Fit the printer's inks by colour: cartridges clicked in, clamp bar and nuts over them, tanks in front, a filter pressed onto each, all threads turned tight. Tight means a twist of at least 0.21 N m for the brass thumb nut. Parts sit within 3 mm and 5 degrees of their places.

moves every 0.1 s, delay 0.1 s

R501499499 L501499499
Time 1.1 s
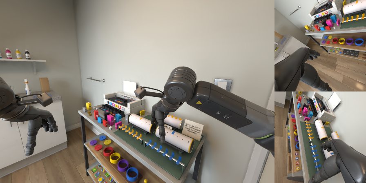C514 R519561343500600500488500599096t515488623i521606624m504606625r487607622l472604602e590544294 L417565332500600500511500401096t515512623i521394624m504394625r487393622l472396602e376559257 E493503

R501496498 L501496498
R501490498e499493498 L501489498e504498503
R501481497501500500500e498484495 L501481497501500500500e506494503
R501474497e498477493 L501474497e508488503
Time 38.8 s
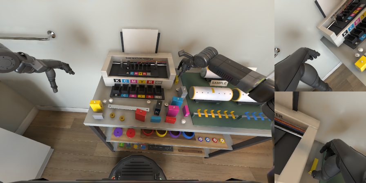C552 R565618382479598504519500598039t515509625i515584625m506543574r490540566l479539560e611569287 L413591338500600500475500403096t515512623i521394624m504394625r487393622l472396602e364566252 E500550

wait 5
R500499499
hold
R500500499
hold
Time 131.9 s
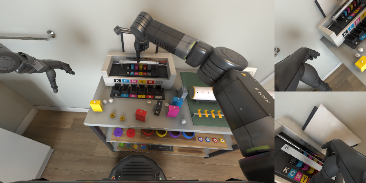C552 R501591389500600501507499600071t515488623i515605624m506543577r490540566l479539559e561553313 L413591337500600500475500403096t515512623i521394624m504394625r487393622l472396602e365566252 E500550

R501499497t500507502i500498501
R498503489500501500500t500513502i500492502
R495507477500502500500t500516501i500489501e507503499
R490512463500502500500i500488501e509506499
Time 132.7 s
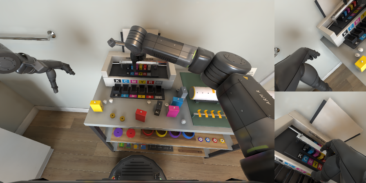C552 R495597371500600501511499599044t515508624i515590626m506543575r490540566l479539559e565556313 L413592337500600500475500403096t515512623i521394624m504394625r487393622l472396602e365567252 E500550

R485517445499504500500t500504500i500491499e494514499
R485517444499503499500t500501500e488512500
R484518443499503499500t500501500i500495500
R484517444499503500500t500502500i500496500e482506501
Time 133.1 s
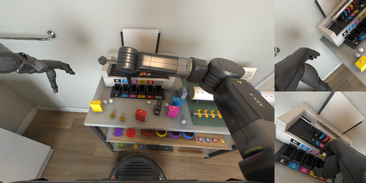C552 R489604350500600501516499599028t515518624i515578625m506543575r490540566l479539559e564562312 L413592338500600500475500403096t515512623i521394624m504394625r487393622l472396602e365567252 E500550

R485517444499503500500i500498500e480497502
R486516445500503500500t501508499i501492499m500500498r500500498l500501499e476498501
R486518445499503500500t500501500i499500500m500500499r499500500l500501500e472509499
R486521449499503500500t500508499i500493499m500500499r500500499l500500499e471519496
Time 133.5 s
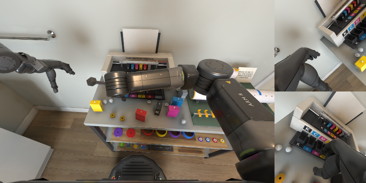C552 R483611328500600501520499598023t515520624i516573625m506543574r490540566l479539559e557562313 L413592338500600500475500403096t515512623i521394624m504394625r487393622l472396602e365567252 E500550

R488524456499503500500t499497501i499502501m500500501r500500501l500500501e472522494
R493524473t500498500
R498524488
R501515498500501500500
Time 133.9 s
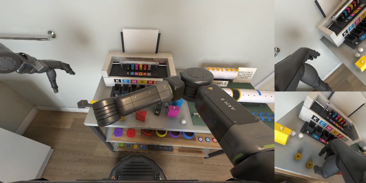C551 R478620312500600500524500597021t515522625i515572625m506543574r490540566l479539559e548570311 L413592338500600500475500403096t515512623i521394624m504394625r487393622l472396602e365567253 E500550

R501506500
hold
hold
hold
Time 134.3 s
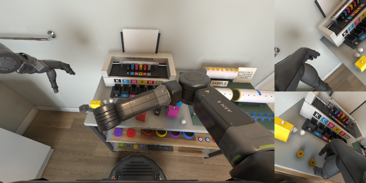C551 R478625311500600500524500597022t515521624i515573626m506543574r490540566l478539560e547573310 L413592338500600500474500403096t515512623i521394624m504394625r487393622l472396602e365567252 E500550

R501507500
R502515500499499500500
R502521500
R501521500
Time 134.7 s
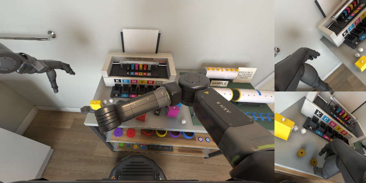C551 R478628311501600499524501597022t515521624i515573626m506543574r490540566l479539560e547574310 L413592338500600500475500403096t515512623i521394624m504394625r487393622l472396602e365567252 E500550

R501519500
R501514499e498504499
R501507499
hold
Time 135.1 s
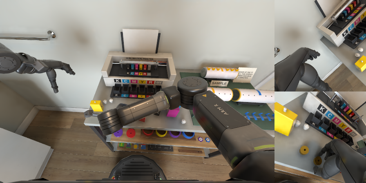C552 R478635311501600499524501597022t515521624i515573626m506543574r490540566l479539560e548577309 L413592338500600500475500403096t515512623i521394624m504394625r487393622l472396602e365567252 E500550

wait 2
Rt500503500i500496500
Rt500505500i500494500
Ri500494500
Rt500504500i500494499
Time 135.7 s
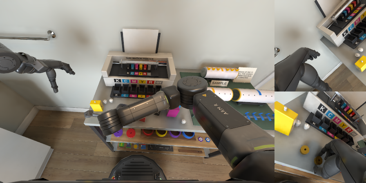C552 R478635311501600499524501597019t515523624i515570626m506543574r490540566l479539560e547577309 L413591338500600500475500403096t515512623i521394624m504394625r487393622l472396602e365567252 E500550

Rt500504500i500494499
Ri500494500
Rt500502499i500497499
Rt500507498i501492498m500500498r500500498l500500498
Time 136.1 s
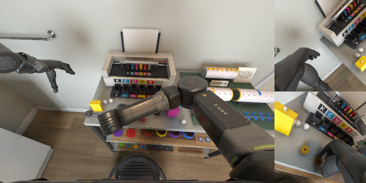C552 R478635311501600499524501597014t515526624i515566626m506543574r490540566l479539560e547577309 L413592338500600500475500403096t515512623i521394624m504394625r487393622l472396602e365567252 E500550

Rt501513497i502488496m500500497r500500497l501500497
Rt501514496i502488496
R501497500t502515496i502487496m500500497r500500497l501501497
R502487500500499500500m500500497r500500497
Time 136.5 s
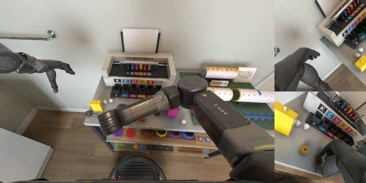C552 R478635311501600499524501597012t515527624i515564625m506543572r490540563l479539557e547577309 L413592338500600500475500403096t515512623i521394624m504394625r487393622l472396602e365567252 E500550

R504476504500496500500t502514497m500500497l500500498
R513471518500492500500m500500497r500500497l500500498
R523473534500489500500
R530474544500488500500m500500497r500501497l500501498e548470506
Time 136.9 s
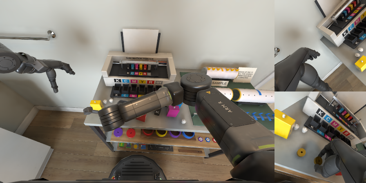C552 R480628314501600499519501598012t515527624i515564625m506544568r490540560l479540555e551573311 L413592338500600500475500403096t515512623i521394624m504394625r487393622l472396602e365567253 E500550

R532475547500487500500e550469502
R532475547500487500500m500500497r500501498l500501498e548473497
R532474547500486500500e547477493
R532475546500487500500e543480491
